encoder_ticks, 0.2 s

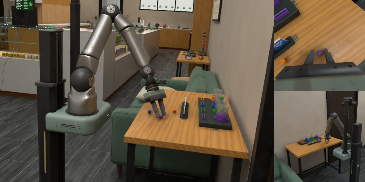R joints 102 -29 117 140 7 8 -131, 430 57 25, 41 -28 -87, -56 -83 0, 35. Torso joints 440. Base. Camera 588 -1315 488, -20 95 -25, 97 22 6
3207,1721,3374,3642,2131,2141,552,35,440,0,0,2048

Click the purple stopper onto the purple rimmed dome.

3208,1721,3374,3642,2130,2140,552,8,440,0,0,2048
